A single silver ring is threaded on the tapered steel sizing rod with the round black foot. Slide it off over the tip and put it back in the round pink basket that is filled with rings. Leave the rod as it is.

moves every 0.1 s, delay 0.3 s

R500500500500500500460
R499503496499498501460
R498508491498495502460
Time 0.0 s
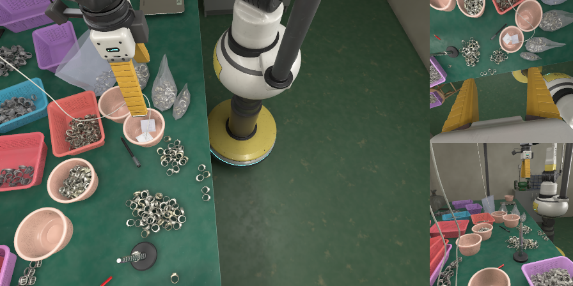C566 R464601327500600500491500600111e531510411

R496515484496491504500
R495522477493488506500
R494525473492486508460
R493525472492485508479
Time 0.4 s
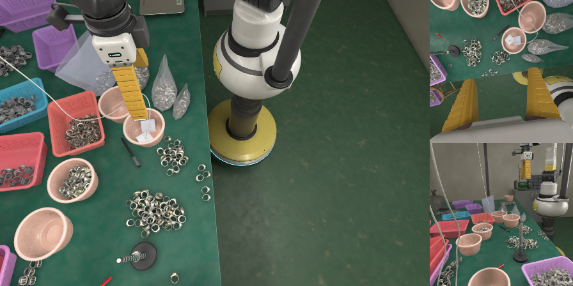C566 R463604324497600497484502599095e530510410

R493526471491484508500
R493526471491484508500
R494526471491485508500
R494525471492485508500
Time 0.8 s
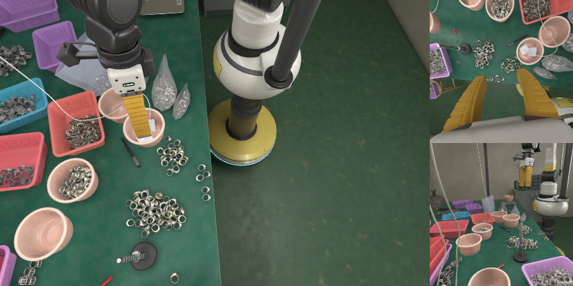C566 R460615312488598484463510592066e527511405

R494525472492485508500
R494525472491485508500
R494525472491485508500
R494526472492485508500
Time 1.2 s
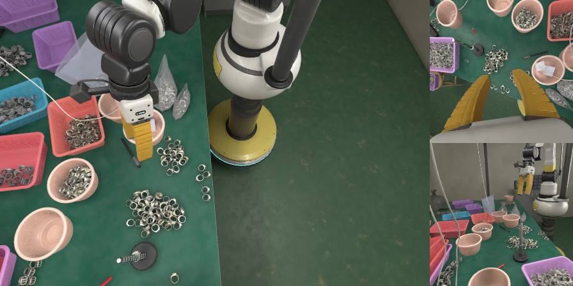C566 R457627298481593468439515578052e522513397

R494526472492485507500
R494525471492485507500
R494525472492485508500
R495526472492484508500
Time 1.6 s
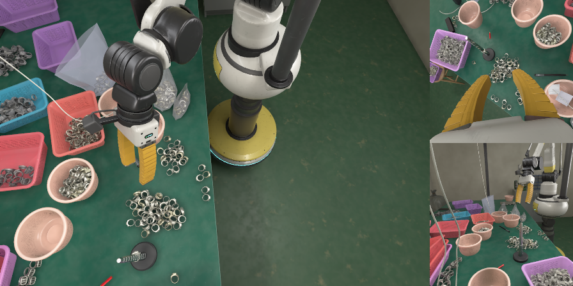C566 R455639286480586453422516561052e515517386

R495525472492484508500
R494525472492485507500
R495525471492485507500
R495525471492485508500
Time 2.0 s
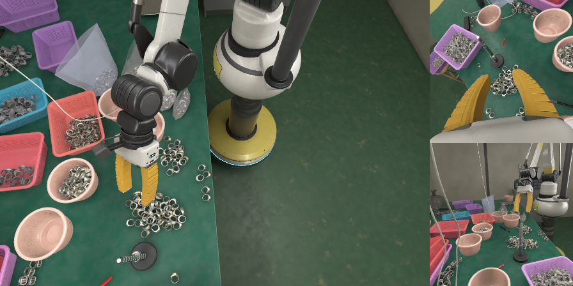C566 R453648276482578440410512542052e506525374

R495523473493486507500
R496522475493487507500
R497517481495489505500
R499511487496492504500
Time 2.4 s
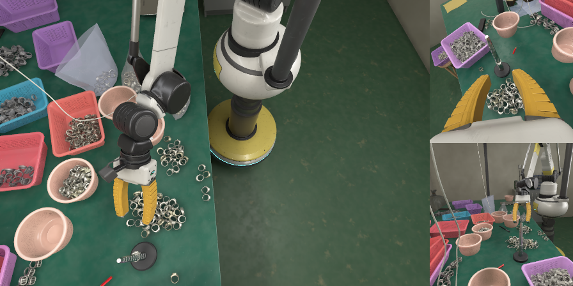C566 R450660262489568428402504519052e497537363

R499506493498496502500
R500502497
hold
hold
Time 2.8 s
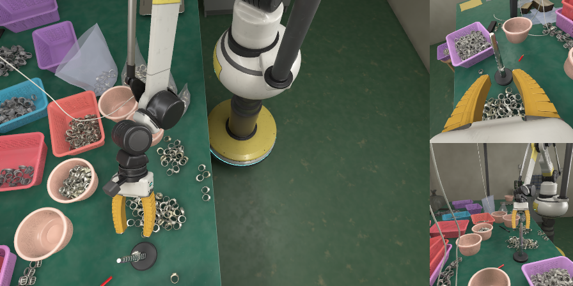C566 R450664257493564424400500509052e492545358

R500501499
R500506493
R499511486500499500500
R498518478
R497521474
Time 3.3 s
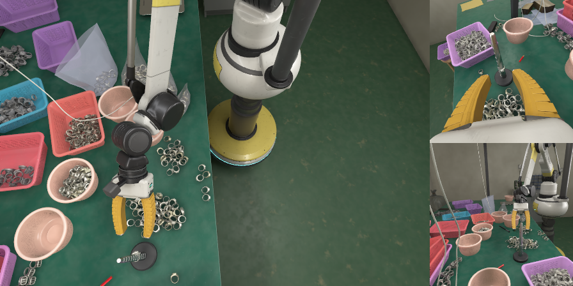C566 R450665256493564424400500509052e492546357

R498521474
R499518478
R499513485
R499508490
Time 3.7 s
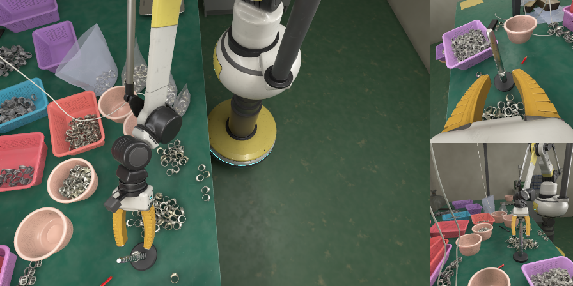C566 R449673246494564424400500508052e490555351

R499504495
hold
R500500500
hold
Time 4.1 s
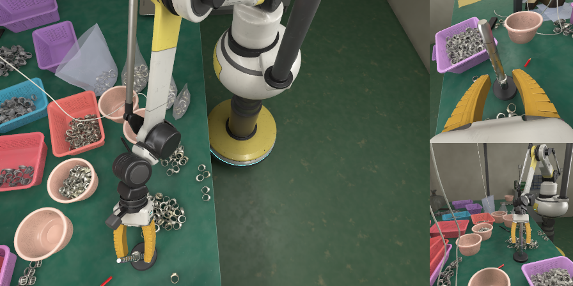C566 R448677241494564424400500508052e490560348

R500500500500500500465
hold
hold
hold
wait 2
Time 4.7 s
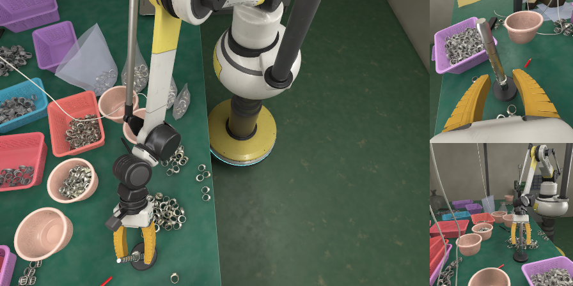C566 R448677241494564424400500508050e490560348

hold
hold
R501500500500500500496
R501499500
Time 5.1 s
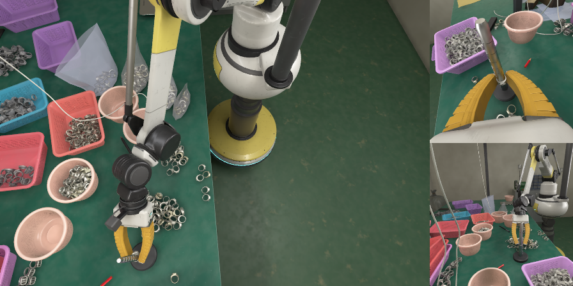C566 R448677241494564424400500508021e490560348

R501498500
R501496500
R501493499
R500489500
R500488500
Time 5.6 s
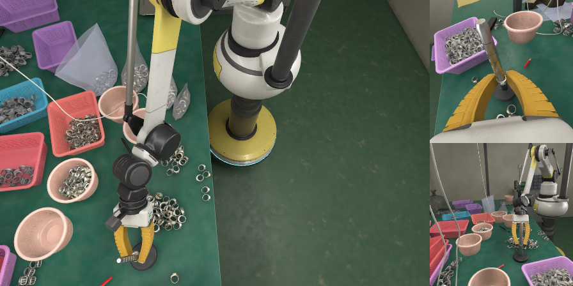C566 R448677241493564424400500508021e490560348

R500493499
hold
hold
R500492499
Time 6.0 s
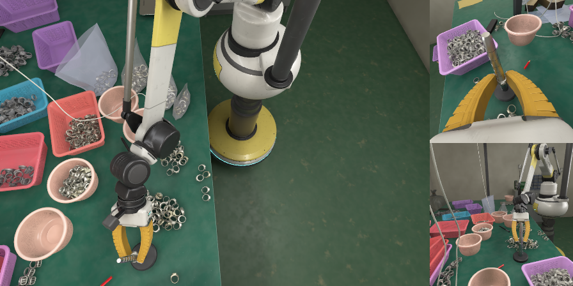C566 R448673241493565424400500508020e491557349

R500483500
R501472500
R500465499
R500459500
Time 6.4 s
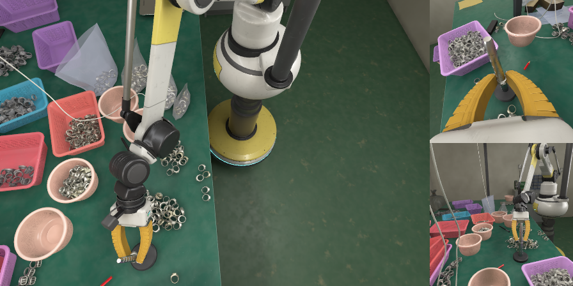C566 R448671241494564424400500508021e492554350

R500457500
R500458500
R499461501
R492467507500500500500
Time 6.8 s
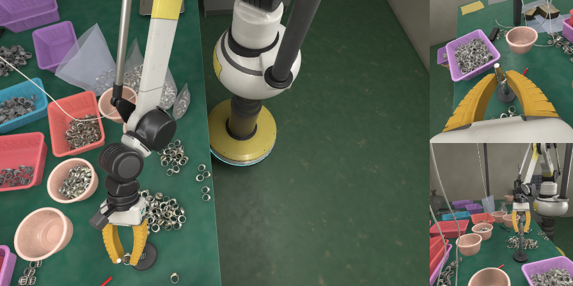C566 R448655241494565424400500508020e496544357

R484473514502500499500
R472484525507500499500
R464496533512500499500
R459504538515500499500
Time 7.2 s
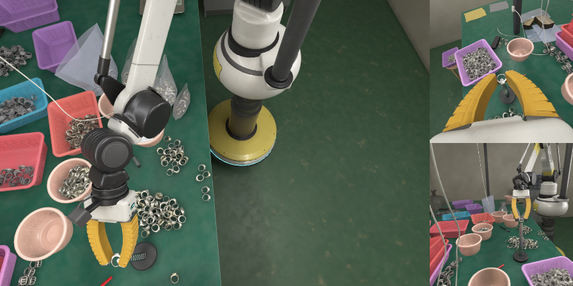C566 R446640243494566425400500508020e499535364

R457509540517500499500
R459513539517500499500
R460516538516501499500
R459518538516501499500
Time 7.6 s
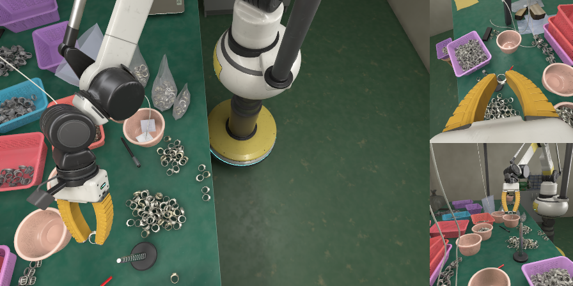C566 R429639259495580440400500508020e494535369

R459520538517500499500
R461522537517500499500
R463525536517500499500
R464528535517500499500
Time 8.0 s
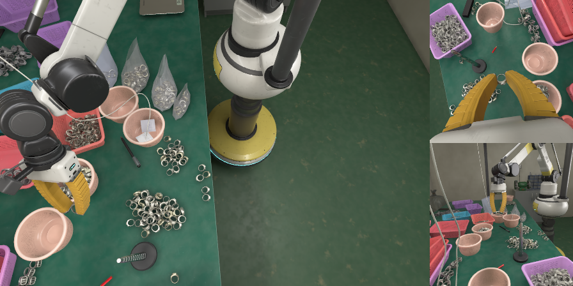C566 R412646276497592460400501508020e485541369

R466530532516501499500
R471530526513501500500
R477528521510500500500
R485522514
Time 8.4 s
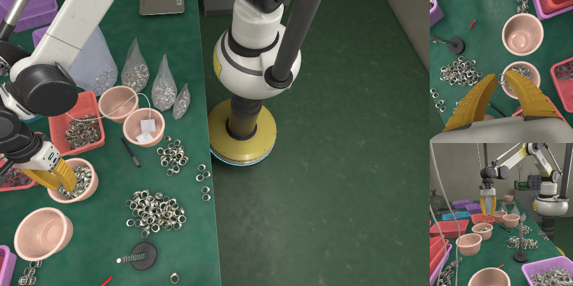C566 R399655289499598479400501508020e475552367

R491516508
R496509504
hold
hold
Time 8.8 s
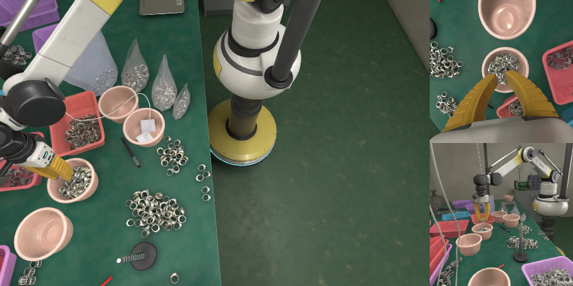C566 R390667297500600490400501509020e470561366

hold
R500506499501500500500
R499513499
R498520498
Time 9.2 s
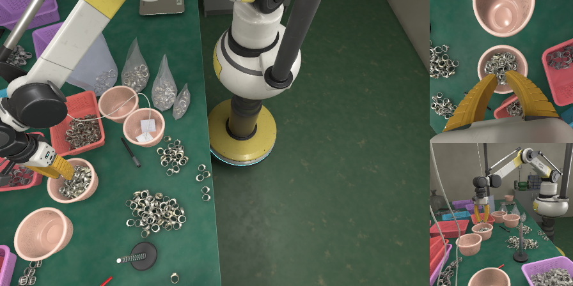C566 R390668297499600491400500509020e470562366

R498522499
R499521499
R499517499
R500512500
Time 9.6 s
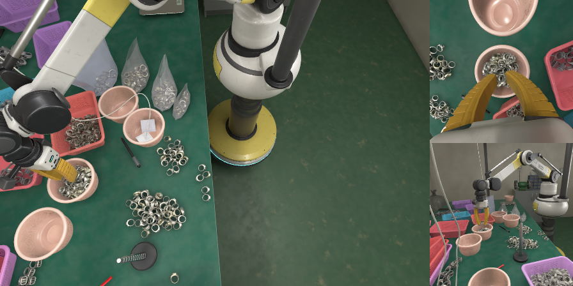C566 R389676297500600491400500509020e468567364

R500509500
R500505500
R500502500501500500500
hold
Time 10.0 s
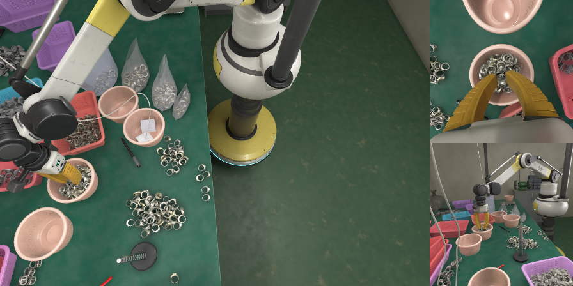C566 R389681297499600491400500509020e467571363

hold
R500500500500500500525
hold
hold
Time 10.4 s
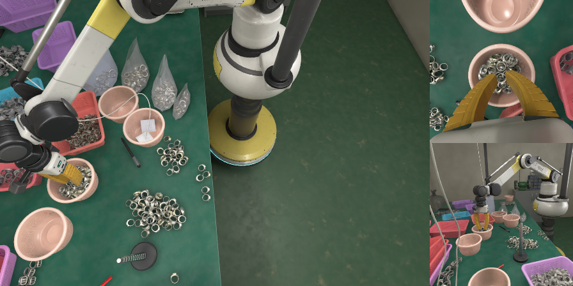C566 R389681297500600492400500509020e467571363

hold
hold
hold
R500498500
R500490500
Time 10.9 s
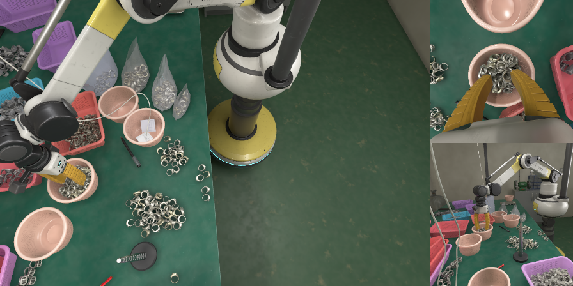C566 R389681297500600492400500509045e467571363

R500480500
R500466500
R500456500
R501454500
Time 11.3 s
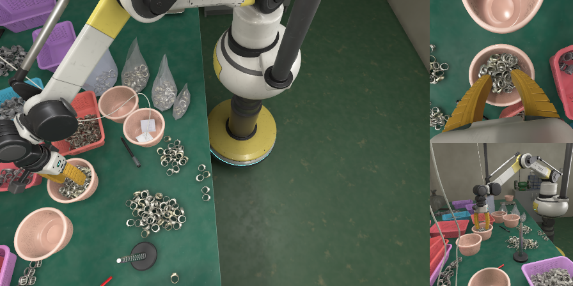C566 R389678296500600492400500509045e467569363

R501459500
R500471500
R499481500
R499490500
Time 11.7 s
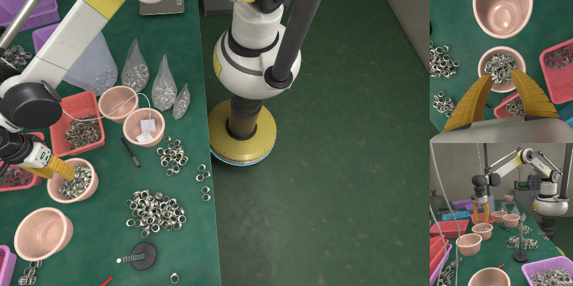C566 R389659297500600492400500509045e471559366

R500497500
hold
hold
hold
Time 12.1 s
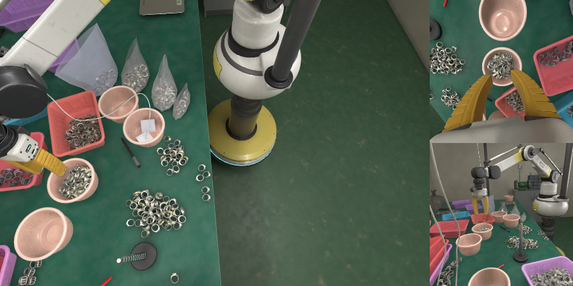C566 R389653297500600492400500509045e472557367

hold
hold
hold
hold
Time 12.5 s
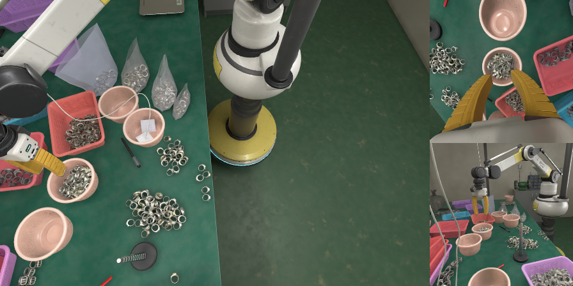C566 R389653297500600492400500509045e472557367

hold
hold
hold
hold
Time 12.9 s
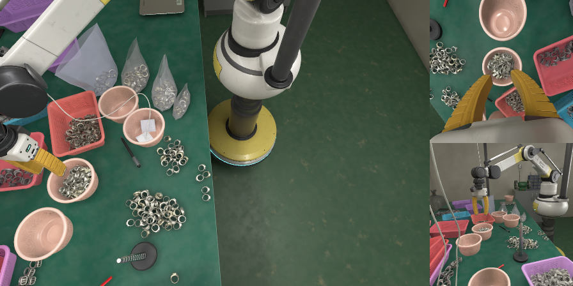C566 R389654297500600492400500509045e472557367

done
